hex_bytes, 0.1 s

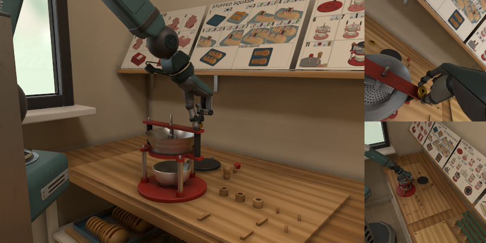R 41 155 820, 0 100 0, 83 0 55, 4, tips 1 33 125, 28 60 126, 6 44 71. Base. Camera 382, 0 18 98, 100 0 0

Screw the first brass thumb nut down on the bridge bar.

800800800800800800FFF81A7F77F67F18077FC800800800800800800
